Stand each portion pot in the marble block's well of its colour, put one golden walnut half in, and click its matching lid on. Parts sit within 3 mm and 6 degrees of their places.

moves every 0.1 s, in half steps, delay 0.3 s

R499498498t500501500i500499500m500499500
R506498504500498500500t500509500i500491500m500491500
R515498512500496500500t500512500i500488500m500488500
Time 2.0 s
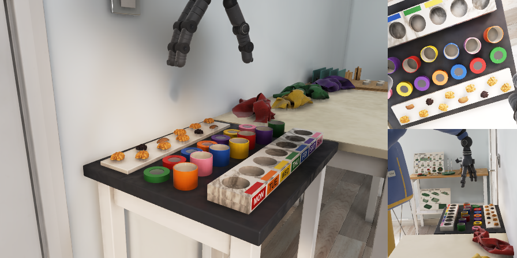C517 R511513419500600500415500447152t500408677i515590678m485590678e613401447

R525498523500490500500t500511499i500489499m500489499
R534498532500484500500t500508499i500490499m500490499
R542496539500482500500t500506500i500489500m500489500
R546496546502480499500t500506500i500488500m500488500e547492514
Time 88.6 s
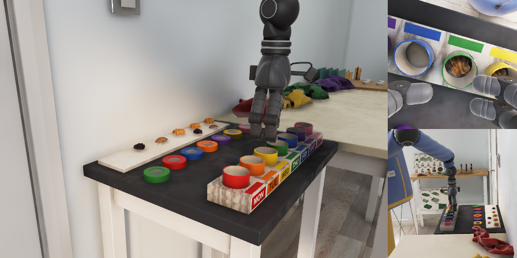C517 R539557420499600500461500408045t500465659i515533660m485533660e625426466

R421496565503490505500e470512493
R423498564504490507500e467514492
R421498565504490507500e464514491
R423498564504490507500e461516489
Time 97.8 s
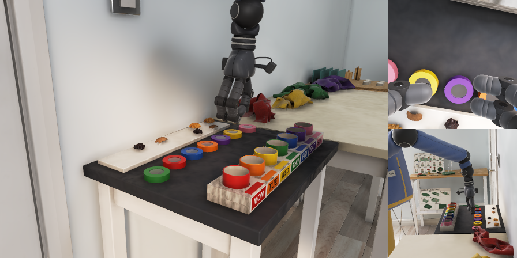C517 R524555455494600504447500415046t500465658i515534660m485533660e627428467

R431510562505526504500e443532489
R437522557504524503500e443540489
R457530540504518503500e459540494
R479534520504512503500e475536499
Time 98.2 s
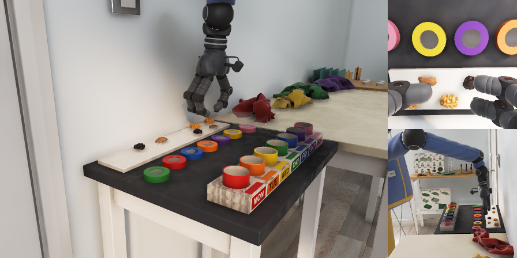C517 R508557470494600506431500427046t500465658i515534660m485533660e615433465

R494520505
R498504496501502502500
hold
hold
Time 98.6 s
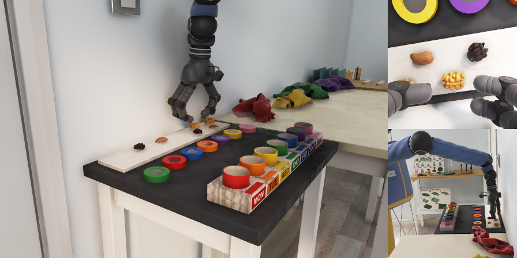C517 R501563477494599508424500435046t500465658i515534660m485533660e609439464

R499508498t500503500i500496500m500496500
R499518498
R501520497t500503500
R501516497t500503500i500499500m500499500
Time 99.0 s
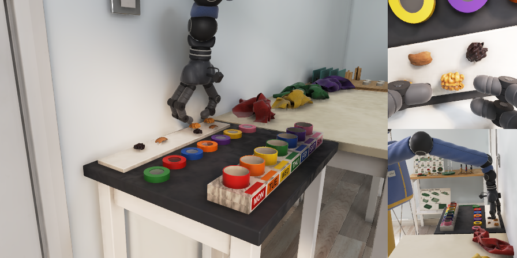C517 R501565477493599508424500435043t500466658i515532660m485532660e609440464

R499512498t500501500i500499500
R499508498
hold
R501500497
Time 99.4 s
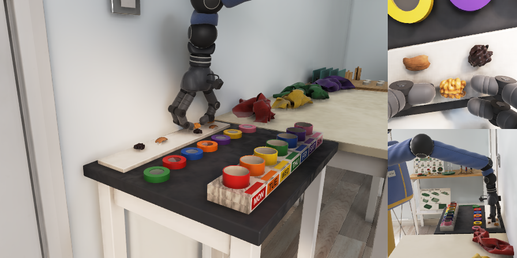C517 R501568477493599508424500435038t500469658i515530660m485530660e608443464

Rt500508500i500492500m500492500
Rt500512500i500489500m500488500
Ri500489501m500488500
Rt500504500m500493500
Rt500496499i500501499m500501499
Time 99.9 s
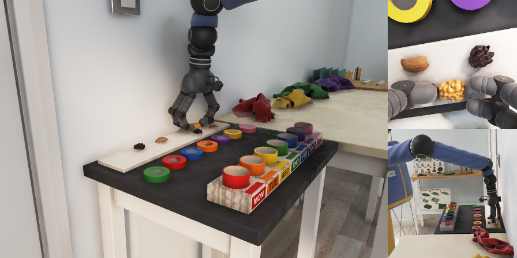C517 R501569477493599508424500435026t500475659i515524659m485524660e608444464

Rt500498498i500500498m500500498
hold
Rt500503499i500497500m500496499
hold
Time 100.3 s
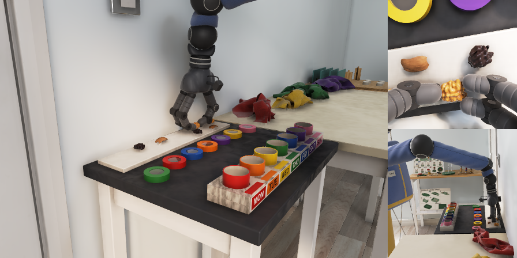C517 R501569477493599508424500435024t500475658i515522659m485521660e608444464

Ri500497500
hold
R503486496t500503499
R506462495
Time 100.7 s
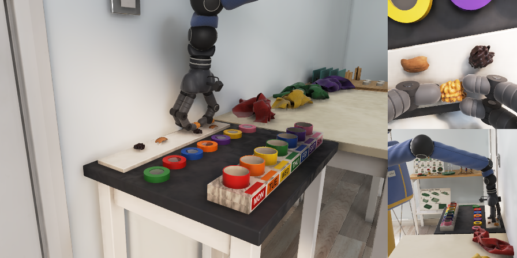C517 R501569477493599508424500435022t500475658i515521660m485520660e608444464

R523444484i500497499e520462499
R548438467499500498500e541458506
R569448456e559468515
R580468450496500497500e565478518
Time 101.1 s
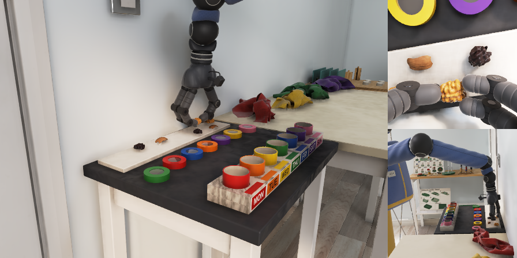C517 R504562475493599508424500435022t500476658i515520660m485520660e612438465

R586484445e568486519
R587494442496500497500e567492517
R590500443495500496500e565496517
R590498443e564498515
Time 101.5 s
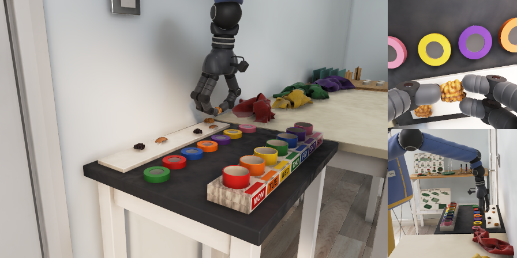C517 R521555465494600507424500435021t500476658i515520660m485520660e627431468

R590498443e565498514
R590500443495500496500e562500511
R588498444e561502509
R586498445e560502508
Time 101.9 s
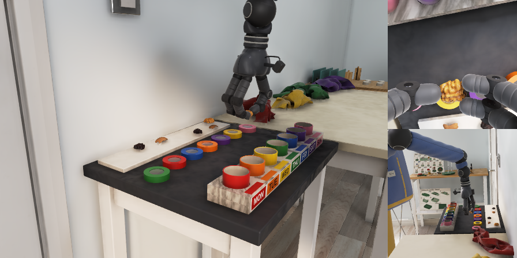C517 R541555452495600506424500435021t500476658i515520660m485520660e643429472

R572500452496500497500e550504506
R553506464
R531508477498500496500
R512504489
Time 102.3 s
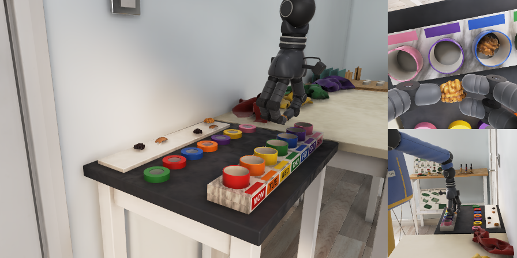C517 R560555441496600504424500435021t500476658i515520660m485520660e656429473

hold
hold
hold
R504504498
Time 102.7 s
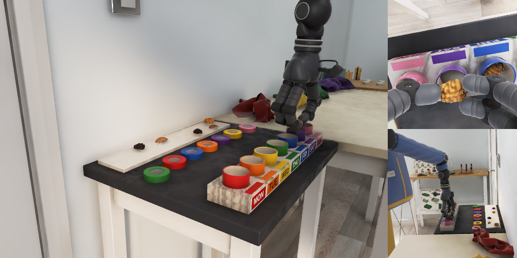C517 R564556438497600503424500435021t500476658i515520660m485520660e658429474

R508510498t500502500m500498499
Rt500501500i500499500m500499500
Rt500499500i500501500m500501500
Rt500498500i500502500m500502500
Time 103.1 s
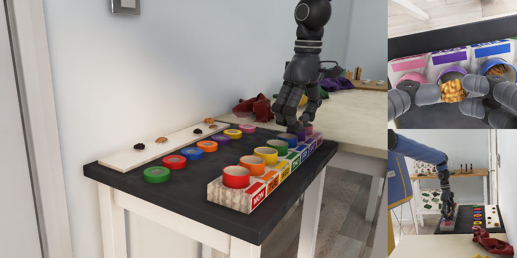C517 R565558439498600503424500435022t500476658i515520660m485520660e658430474

Rt500496500i500504500m500504500
Rt500495500i500505500m500505500
Ri500507500m500508500
Rt500497500
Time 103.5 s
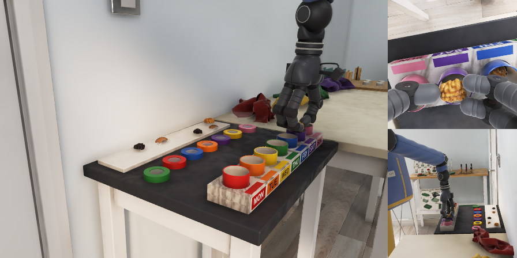C517 R565558438498600503424500435026t500473658i515522660m485522660e658431474

hold
hold
hold
hold
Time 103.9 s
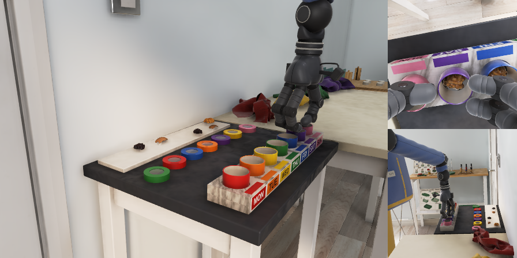C517 R565558439498600503424500435038t500469658i515529660m485530660e658431474

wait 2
R488494511500498500500t500496500i500504500m500504500
R471490526500496500500
R451490545501492502500e479500497
R437494561501488502500i500502500e470500498
R428498570503488501500e462506499
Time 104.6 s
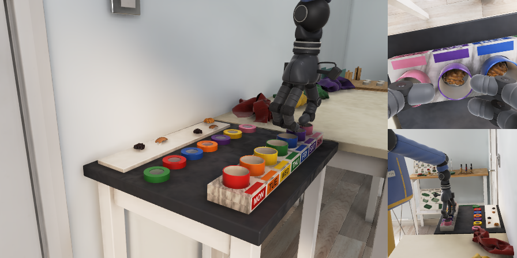C517 R562557442498600503425500434043t500466658i515532660m485532660e657431474

R428498570504488503500e456508498
R428498570504486503500e455508496
R428496570504486503500e453510495
R426496571504486503500e450512494
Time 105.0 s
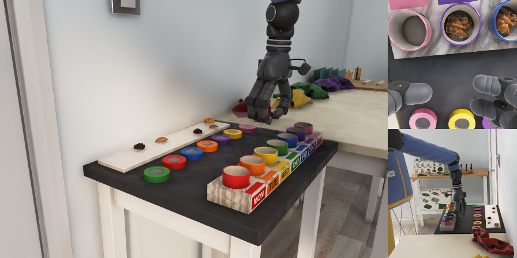C517 R547557457496600503432500427046t500465658i515533660m485533660e648431473

R428496570504486503500e446510491
R426498571504486503500e441512490
R427498573504488503500e438514489
R430506569504488503500e438522489
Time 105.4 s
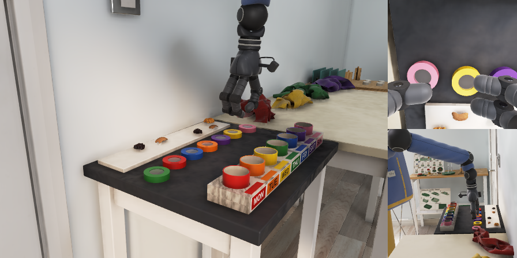C517 R531557473495600503440500420046t500465658i515534660m485533660e636432471

R437516561504488503500e438528489
R456526541504490503500e456530493
R477530521504494503500e475530499
R495522507e490522503
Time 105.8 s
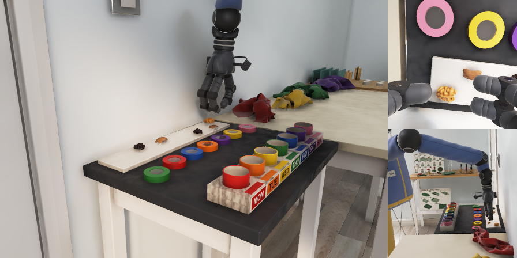C517 R515559489494600503448500414046t500465658i515534660m485533660e622435468

R499504498
hold
hold
R499508498500506500500t500503501i500496500m500496500
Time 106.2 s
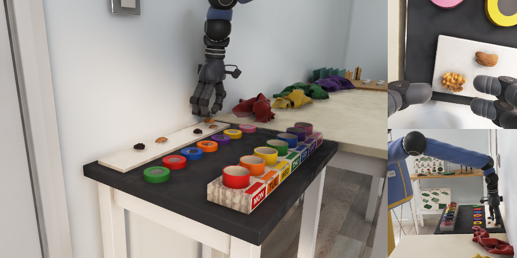C517 R512563492493600504451500413046t500465658i515534660m485533660e619439468

R499516498500512500500t500504501
R499520498500512500500t500503500
R499518498500508500500t500503499
R499512498t500501500
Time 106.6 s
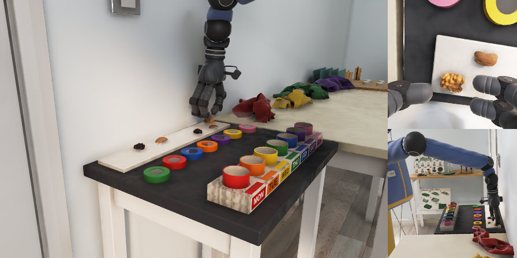C517 R512565492493600505447500415041t500467659i515531660m485531660e619440468

R499506498
R501502497
hold
Rt500508500i500492500m500491500
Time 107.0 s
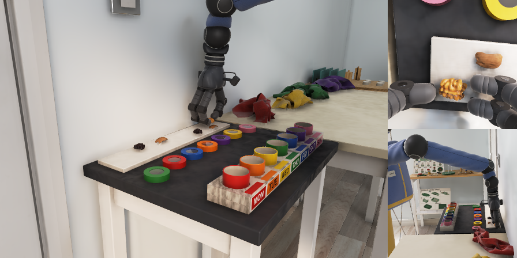C517 R512569492493600505444500417038t500469659i515530660m485530660e618443469

Rt500512500i500488500m500488500
Rt500511500i500488501m500488500
Rt500504500i500490501m500498500
Rt500497498i500501499m500499498
Rt500498497i500502498m500498498
